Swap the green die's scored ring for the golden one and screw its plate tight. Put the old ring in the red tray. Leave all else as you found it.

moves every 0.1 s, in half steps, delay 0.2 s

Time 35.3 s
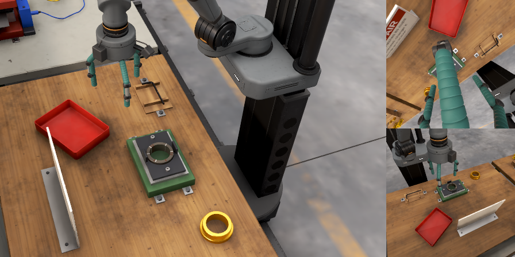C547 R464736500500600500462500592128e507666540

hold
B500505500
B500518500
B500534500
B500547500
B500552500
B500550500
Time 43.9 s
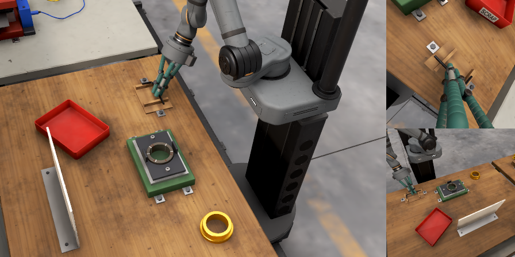C547 R487796564461585465420450466012e525677574

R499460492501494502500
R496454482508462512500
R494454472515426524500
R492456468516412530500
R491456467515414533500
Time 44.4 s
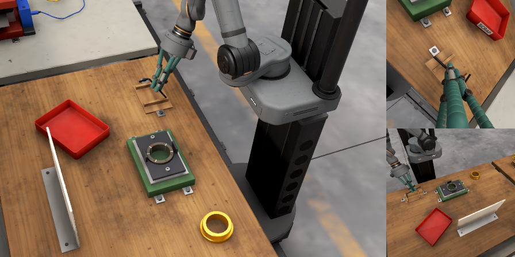C547 R487786560464585461437447443014e527670567

R491456467514416535500
R492456464510418537500
R492456464509420540500e499502483
R491456467508420542500
R492456464506422543500
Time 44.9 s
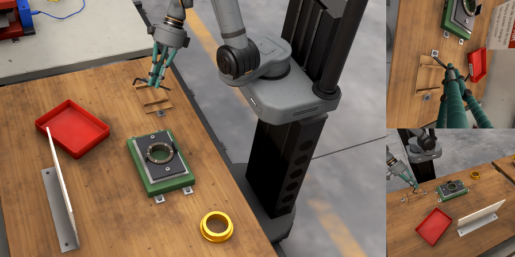C547 R485775551473581448506447415012e526668563

R490460463503422545500
R488470459502422548500
R487482453501424550500
R487492447498426554500
R486496445496428554500
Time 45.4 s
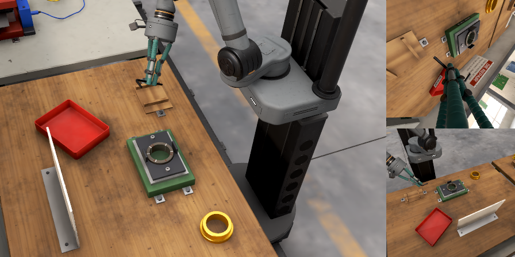C547 R482765540485574435583474451012e522668558

R486498445495430557500
R486498445493430558500
R486500445492432559500
R486498445491434561500
R487498447487436563500
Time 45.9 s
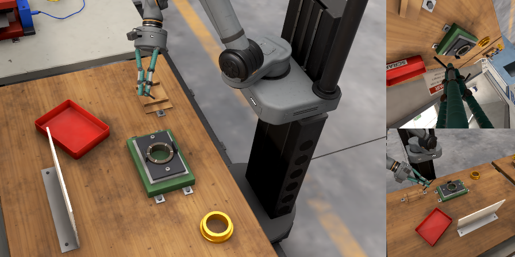C547 R478764525496566425596523515012e514673557

R488498444486436566500
R486498445484440567500
R486498445482442567500
R487498447480444568500e472536482
R486500449478446567500e468536484
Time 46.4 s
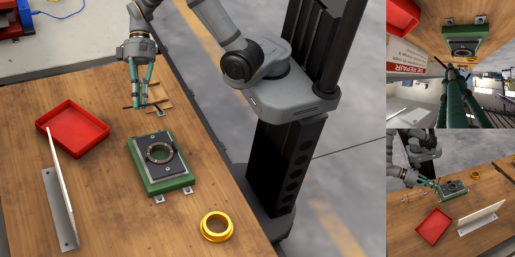C547 R475764511505556417552569550012e507678554

R489506452479450565500
R489516461480460557500
R494530476487476534500
R497538488
R498534496501500502500
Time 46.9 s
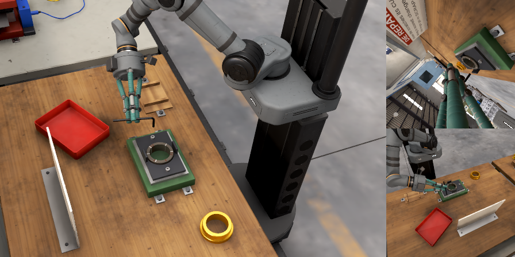C547 R472766499515546412484589543012e498687550

R500526500
hold
R501504502
hold
R500500500
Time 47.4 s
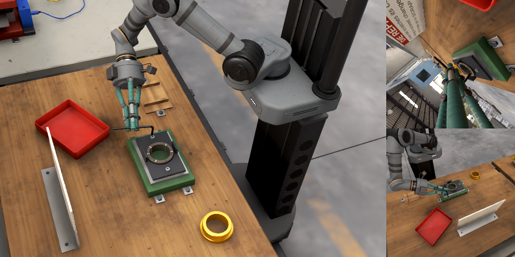C547 R472773498515546412482588543012e495693550

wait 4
R500506500501496497500
R500512500502490495500
R498518501503482492500
R500522500505478491500
R500522500504486494500
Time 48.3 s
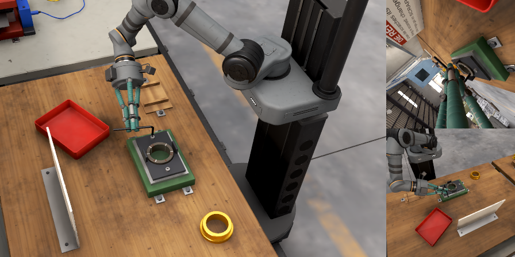C547 R472774498519546413482588543012e493694550

R499518498
R500510500500500500500
R500506500
hold
hold
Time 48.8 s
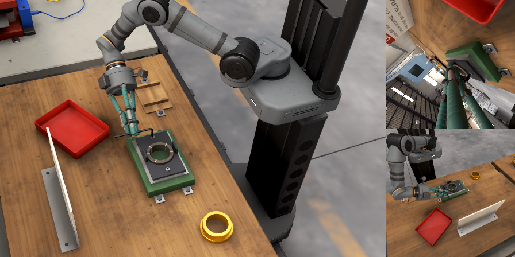C547 R472779498530547417482588543012e486700549

hold
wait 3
R499504498500498500500
R500506496500494500500
R502506490500490500500
R503502483500486500500
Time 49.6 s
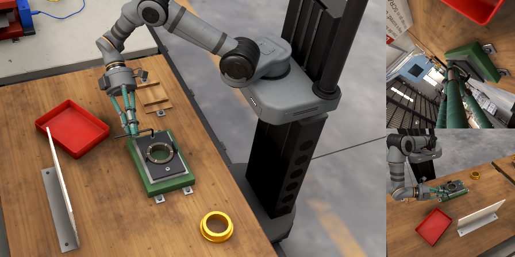C547 R472779498530547417482588543012e486700549

R505502478500480500500
R508502474500480500500
R508502474498486501500
hold
hold
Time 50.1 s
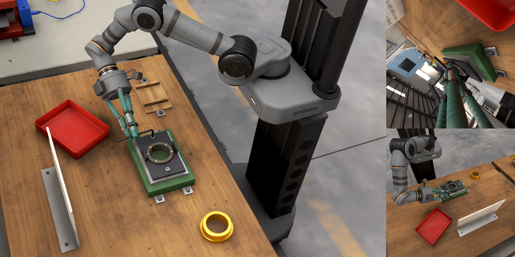C547 R472780496543547423476588541012e482703545

R503502483
R505502482500498500500
R507502477500486500500
R512502473499474498500
R514502472497466499500
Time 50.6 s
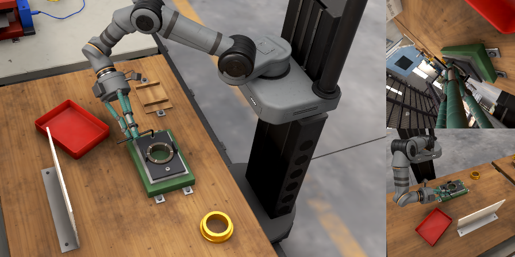C547 R473780495545547424474588540012e481704544

R515502476498466501500
R516502477498468501500
R517502479498468501500
R516502482498468501500
R515502484498468501500
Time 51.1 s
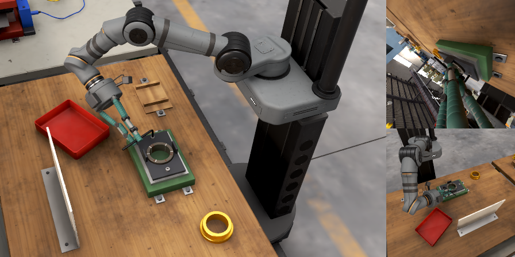C547 R476780491567547442463588530012e474712534

R512500488497468499500
R511500491497468499500
R512500492497466499500
R512500492500470500500
R508502494502488499500
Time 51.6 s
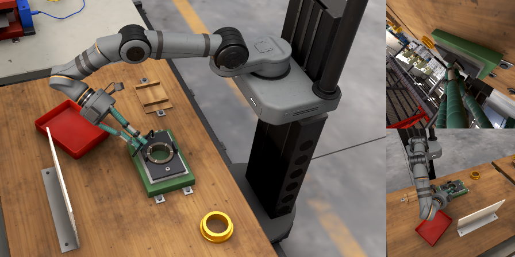C547 R479780488580547463457588519012e472719527

R505502496501506497500
R502500495503510497500
R502496495505504498500
R502492495502500499500
R502488495496500500500
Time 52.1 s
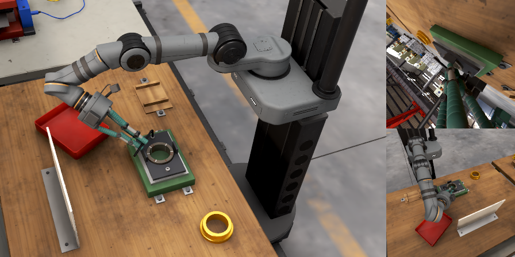C547 R480780488583547470456588517012e471724526

hold
R499496498
hold
hold
hold
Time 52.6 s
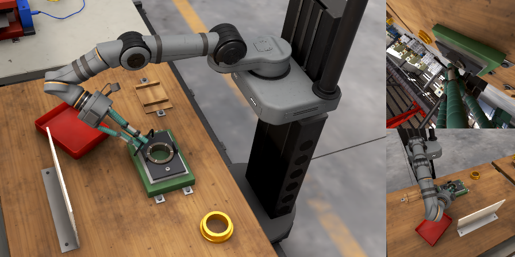C547 R480778487583547470456588516012e471723526

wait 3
R501490502
R502482499
R504472494
R505470487500502500500
R507478481501516502500
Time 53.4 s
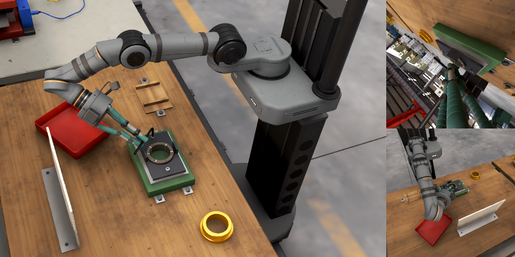C547 R480776488583547470456588516012e471721526

R506490475502532504500
R506496471502542505500e526414514
R508498464502546505500
R508498459502552504500
R512498453499556503500
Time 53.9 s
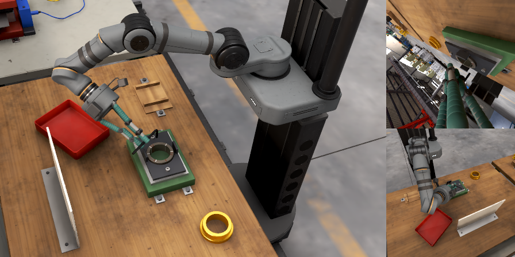C547 R482771481572549451459587527012e477701527

R513498452498554501500
R511502457497552499500
R506506464497546497500
R504508476497532497500
R503508488
